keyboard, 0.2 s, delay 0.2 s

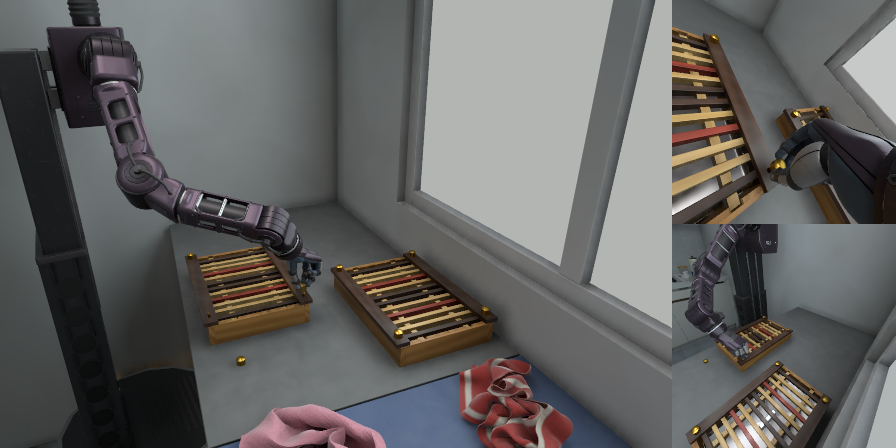R -82 520 914, -2 100 0, 60 1 80, 11, tips 12 30 105, 18 55 105, 3 53 104, -8 34 56, -18 33 50. Base. Camera 614, 0 38 92, 100 1 0

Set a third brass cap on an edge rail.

> d3 f4 x11
